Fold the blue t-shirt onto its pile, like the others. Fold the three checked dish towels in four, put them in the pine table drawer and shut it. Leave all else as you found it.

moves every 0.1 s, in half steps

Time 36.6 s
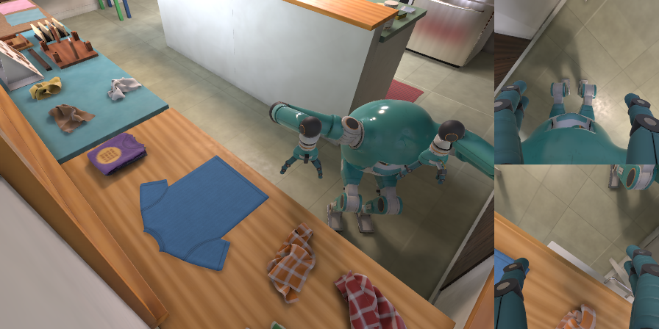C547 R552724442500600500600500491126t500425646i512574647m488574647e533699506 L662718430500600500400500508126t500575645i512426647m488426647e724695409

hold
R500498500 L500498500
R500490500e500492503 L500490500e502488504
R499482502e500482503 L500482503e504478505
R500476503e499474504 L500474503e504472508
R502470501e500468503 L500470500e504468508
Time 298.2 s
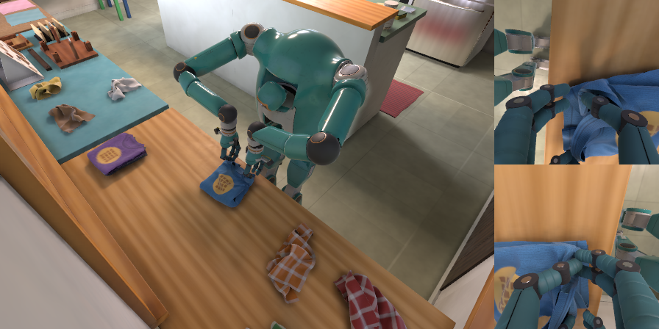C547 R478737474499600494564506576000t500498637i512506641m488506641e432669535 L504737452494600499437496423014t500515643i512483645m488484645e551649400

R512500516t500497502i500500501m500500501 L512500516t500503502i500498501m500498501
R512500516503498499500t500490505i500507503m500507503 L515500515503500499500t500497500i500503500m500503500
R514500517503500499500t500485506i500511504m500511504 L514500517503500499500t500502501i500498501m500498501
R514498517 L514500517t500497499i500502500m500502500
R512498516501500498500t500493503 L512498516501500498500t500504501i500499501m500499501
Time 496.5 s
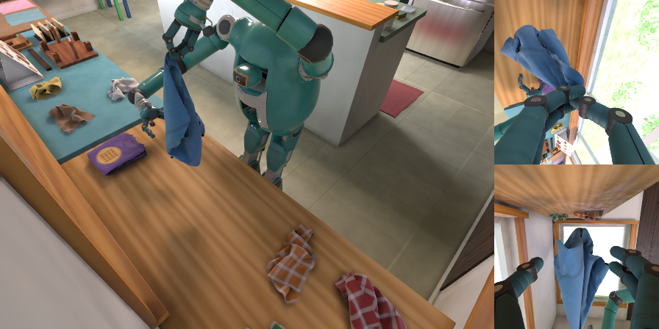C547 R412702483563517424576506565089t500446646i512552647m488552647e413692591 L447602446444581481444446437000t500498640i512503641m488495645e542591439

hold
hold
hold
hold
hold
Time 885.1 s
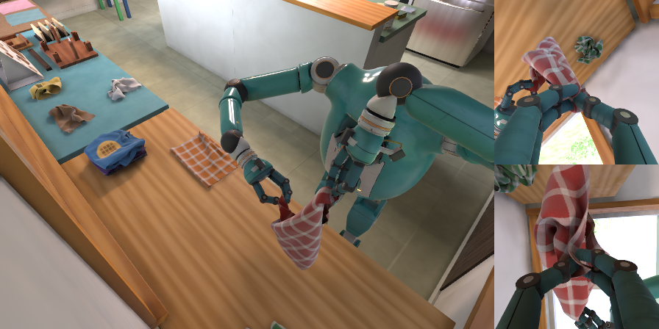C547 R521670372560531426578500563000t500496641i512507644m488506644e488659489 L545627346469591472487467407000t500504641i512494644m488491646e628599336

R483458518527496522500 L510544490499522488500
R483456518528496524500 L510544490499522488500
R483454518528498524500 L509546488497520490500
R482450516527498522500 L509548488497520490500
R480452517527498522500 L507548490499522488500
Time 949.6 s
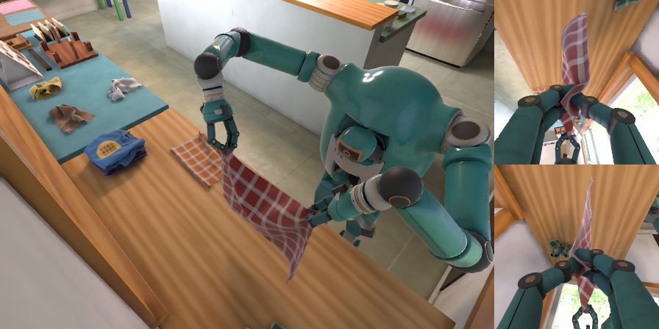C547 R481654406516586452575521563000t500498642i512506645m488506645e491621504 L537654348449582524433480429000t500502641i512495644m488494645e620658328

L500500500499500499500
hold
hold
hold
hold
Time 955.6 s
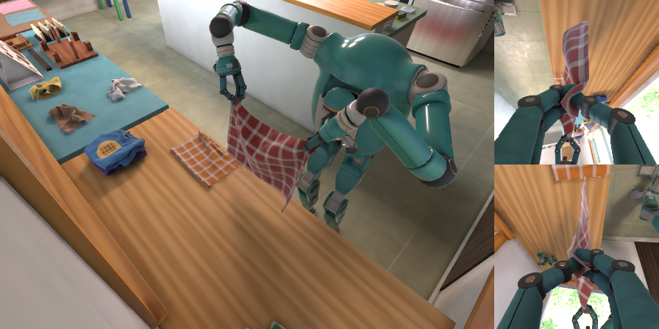C547 R488654466516586452575521563000t500498642i512506645m488506645e491620565 L545654407450584522433479429000t500502641i512495644m488494645e626655384

R562510501 L569512491500500494500
R554516501 L561516494500500494500
R547520506501500499500 L555518497498500496500
R544522508503498497500 L552520500498500496500
R543524510 L550524503500502494500
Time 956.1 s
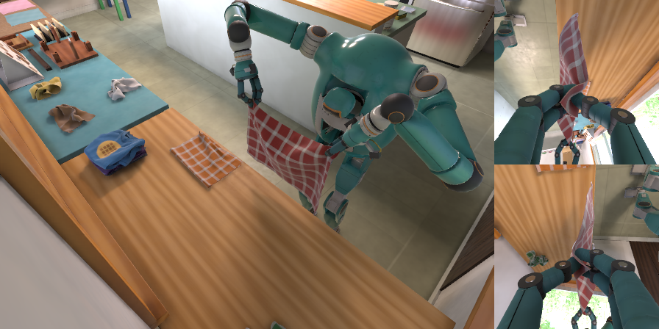C547 R501659467517587454575519564000t500498642i512506645m488506645e492620567 L559659406453586522432481429000t500502641i512495644m488494645e643656381

R537526513501498499500 L543526504500502494500
R530530517503498497500 L537528507498500496500
R523536519 L531532510498500496500
R522542521504500498500 L529540513500500494500
R519552521 L526552513501502496500
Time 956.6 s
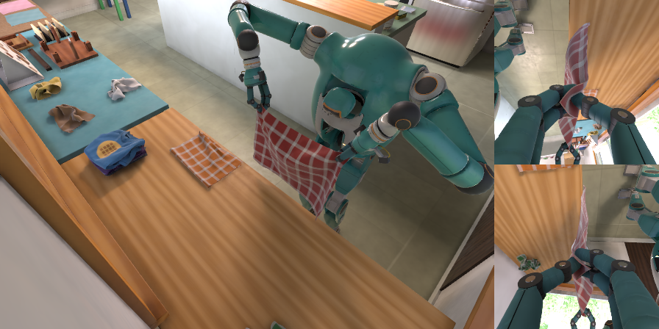C547 R510669472519588457574516565000t500498642i512506645m488506645e492622571 L570669409458588521431484429000t500502641i512495644m488494645e653660382

R515562522504498498500 L523562513501502496500
R512568522 L520568513
R509566522 L519568512501500496500
R505542515501500499500t500521487 L512544508
R502514507 L503514503500500500500
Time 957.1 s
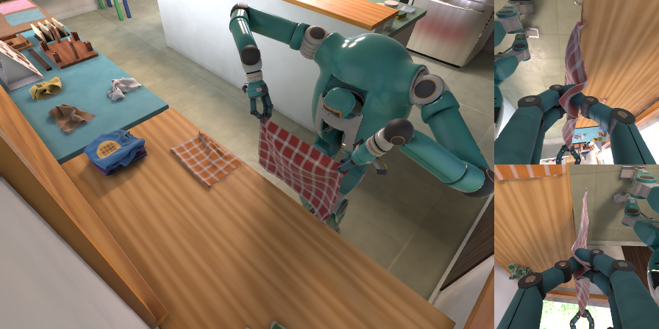C547 R512684477520589458574514566000t500498642i512506645m488506645e493626575 L574684411460589522430486430000t500502641i512495644m488494645e661667385

hold
Rm500481490
hold
hold
L500498500
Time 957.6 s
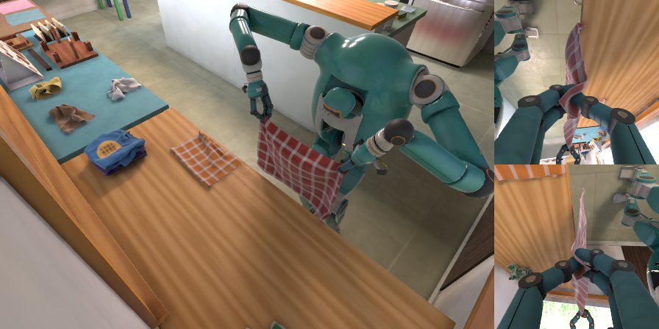C547 R512684477520589459574514566000t500498642i512506645m488506645e493626575 L574684411460589522430486430000t500502641i512495644m488494645e661668385

hold
hold
hold
hold
hold
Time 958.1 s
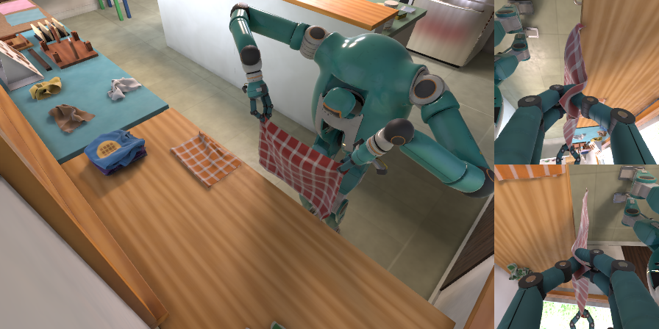C547 R512684477520589459574514566000t500498642i512506645m488506645e493626575 L574683411460589522430486430000t500502641i512495644m488494645e661667385

hold
hold
hold
hold
hold
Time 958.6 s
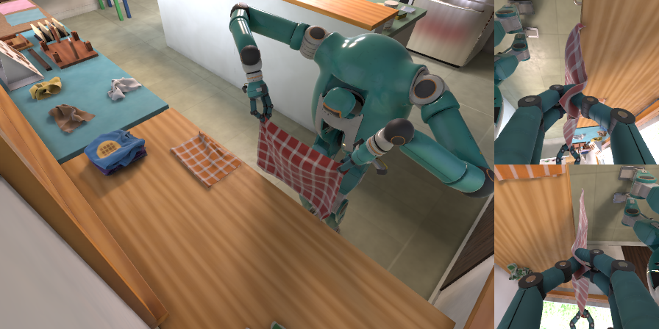C547 R512684477520589459574514566000t500498642i512506645m488506645e493626575 L574683411460589522430486430000t500502641i512495644m488494645e661667385

hold
hold
L501502499
R497504500 L501504499
R497506500 L501504499
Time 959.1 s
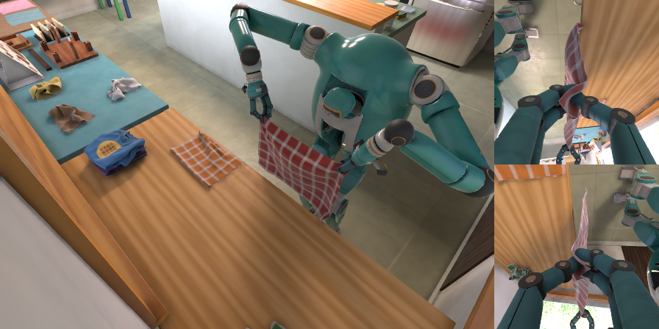C547 R512684477520589459574514566000t500498642i512506645m488506645e493626575 L575684411460589522430486430000t500502641i512495644m488494645e662668385

R499506501 L501506499
R497506503 L503506497
R497506503501500501500 L503506497
R497504503 L501506496
R499504501 L500506497
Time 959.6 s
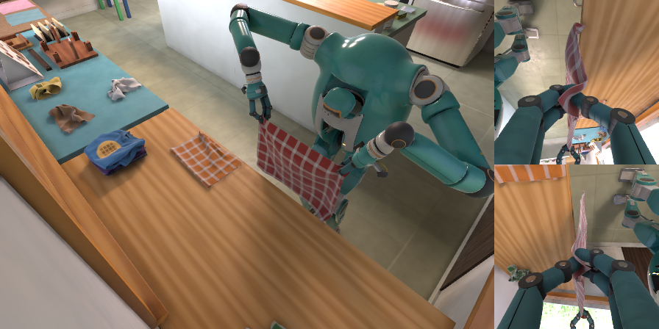C547 R511685478520589459574514566000t500498642i512506645m488506645e493627575 L575686410460589522430486430000t500502641i512495644m488494645e663668385

R499506501 L501504499
R499506501 L501504499
R499504501 L501504499
hold
hold
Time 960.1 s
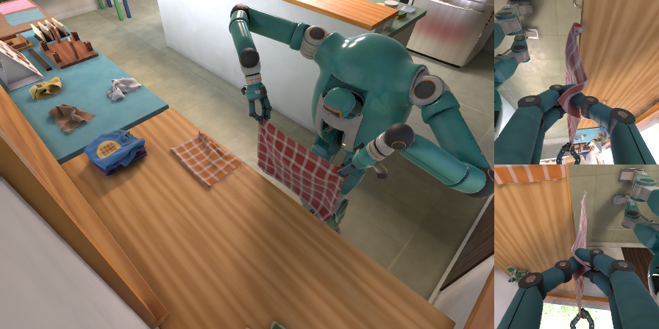C547 R511687478520589459574514566000t500498642i512506645m488506645e493627576 L575686410460589522430486430000t500502641i512495644m488494645e664669385

hold
hold
hold
hold
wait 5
R500530500e498504496 L500530500
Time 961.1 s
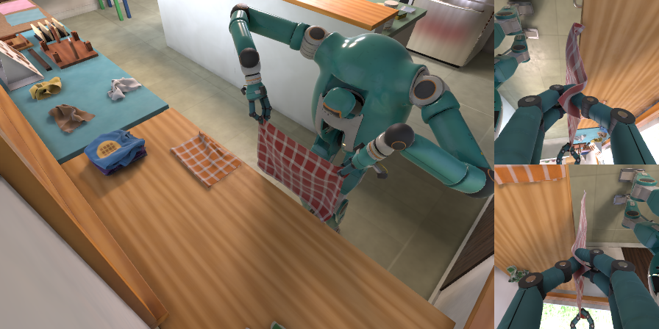C547 R511687478520589459574514566000t500498642i512506645m488506645e493627576 L575687410460589522430486430000t500502641i512495644m488494645e664669385

R499558499 L499558499e512536514
R497566497 L499568499501500499500
R497562497 L497564497
R497556497499500499500 L496556496
R496554499 L496554496
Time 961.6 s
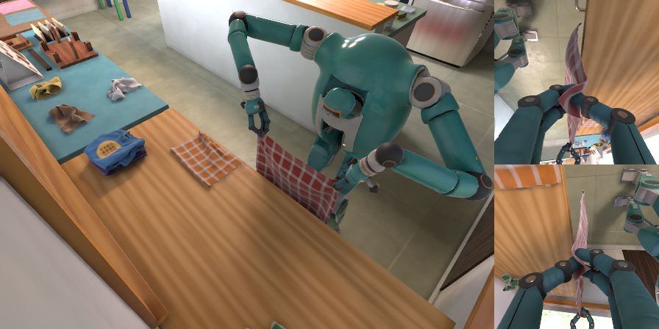C547 R510704478521589459574513566000t500498642i512506645m488506645e491633573 L575704409461589523430487430000t500502641i512495644m488494645e667678389

R493550493 L493548493
R487544488 L488544489
R481540482 L482542484
R477538478 L478538479
R475534474 L474534475
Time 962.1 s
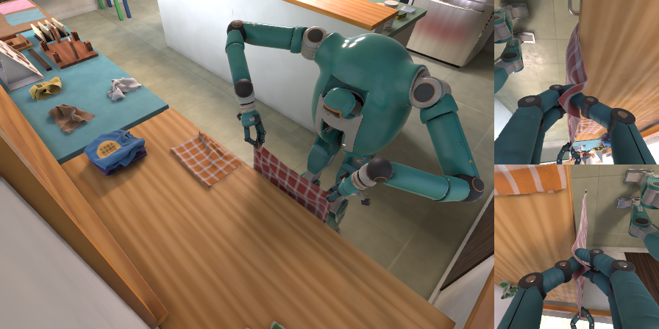C547 R506716473521589459574513566000t500498642i512506645m488506645e489640568 L570716405461589523430487430000t500502641i512495644m488494645e665683391

R471532473e493516469 L471534473
R468532470 L466532469
R463530466 L463530466
R460530460 L459530462
R459524462 L459524462
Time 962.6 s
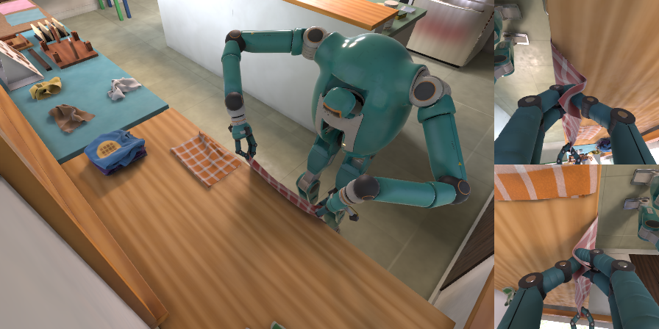C547 R496724464521589459574513566000t500498642i512506645m488506645e487647559 L560724396461589523430488430000t500502641i512495644m488494645e657686392

R474514475 L474514475
R491506492 L491504492
R500500500499502501500
hold
hold
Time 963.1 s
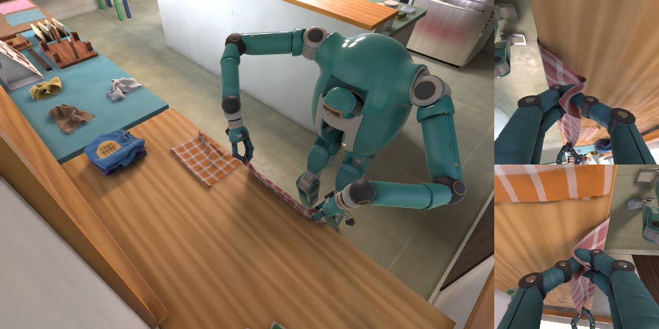C547 R494725462520589459574514565000t500498642i512506645m488506645e487649556 L558725394460589523430487430000t500502641i512495644m488494645e653686392

hold
hold
hold
R501500501
hold
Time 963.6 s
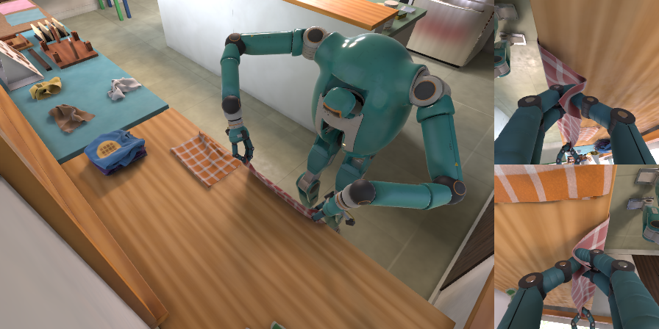C547 R494725462520589459574514565000t500498642i512506645m488506645e487649556 L558725394460589523430487430000t500502641i512495644m488494645e653686392

hold
hold
hold
hold
hold
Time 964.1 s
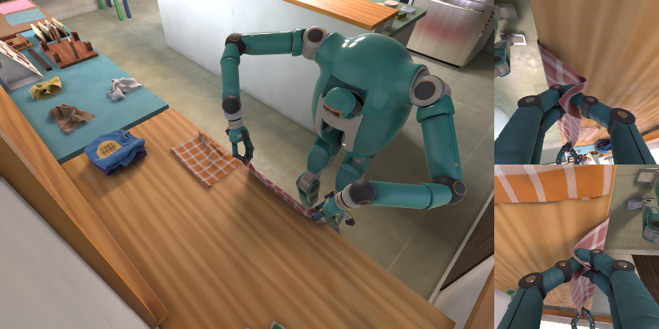C547 R494725462520589459574514565000t500498642i512506645m488506645e487649556 L558725394460589523430487430000t500502641i512495644m488494645e653686392

hold
hold
hold
hold
hold
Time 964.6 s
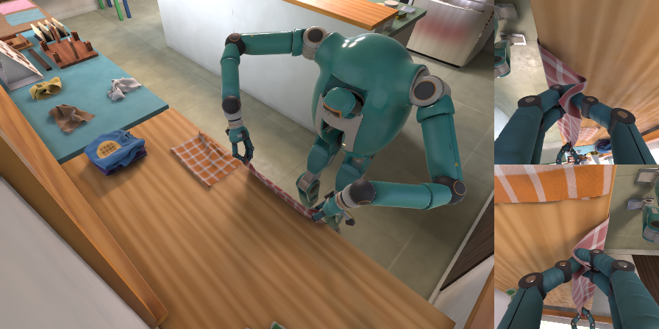C547 R494725462520589459574514565000t500498642i512506645m488506645e487649556 L558725394460589523430487430000t500502641i512495644m488494645e653686392

hold
hold
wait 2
B504500500
B516500500
L499502499 B531501501
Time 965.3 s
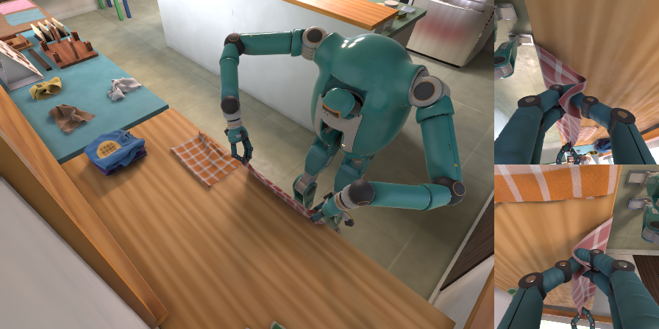C547 R492725460520589458574514565000t500498642i512506645m488506645e485649554 L556725392460589523430486430000t500502641i512495644m488494645e652686390

B543501502
B547500502
B542500501
R501498501 B529500500
hold
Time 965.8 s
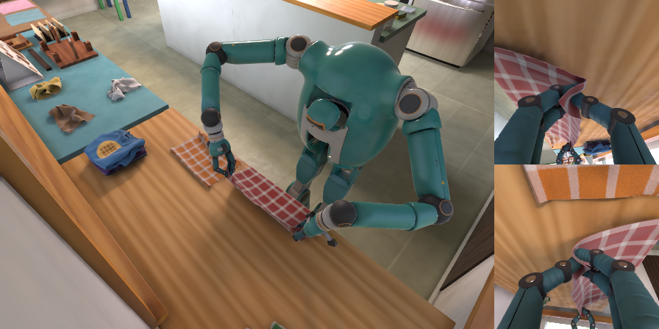C547 R476726444521589459574513566000t500498642i512506645m488506645e469649538 L540726376461589523430488429000t500502641i512495644m488494645e637686375

hold
hold
hold
hold
hold
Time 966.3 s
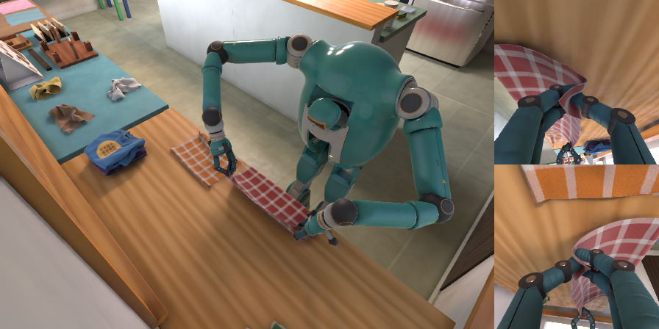C547 R477726445520589459574513566000t500498642i512506645m488506645e469649539 L541726377460589523430487429000t500502641i512495644m488494645e637686376

hold
hold
hold
hold
hold
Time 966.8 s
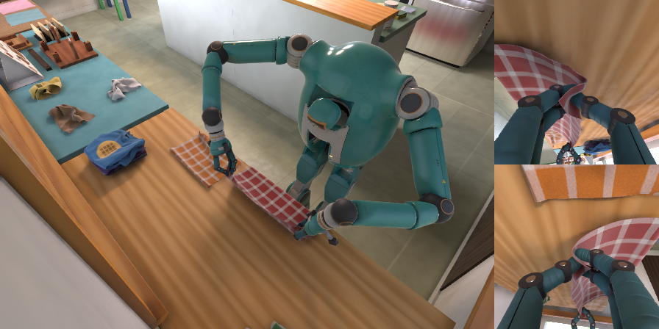C547 R477725445520589459574514566000t500498642i512506645m488506645e469649539 L541725377460589523430487429000t500502641i512495644m488494645e637686375

hold
hold
hold
hold
hold
hold
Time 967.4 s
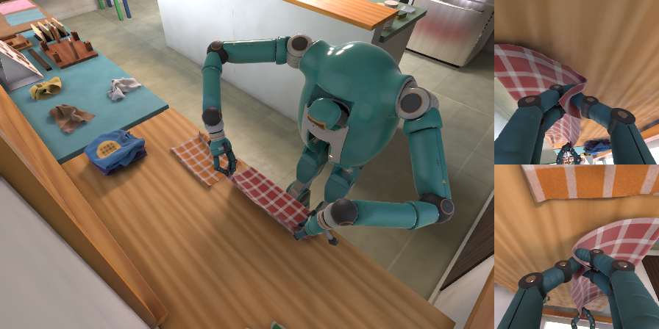C547 R477725445520589459574514566000t500498642i512506645m488506645e469649539 L541725377460589523430487429000t500502641i512495644m488494645e637686375

R483496486499500501500 L483496486499500501500
R468496473497500503500 L465496473497500503500
R462502467497500503500 L459502467497500503500
R464506468 L462506467497500503500
R464504468497502503500 L462504467496500502500
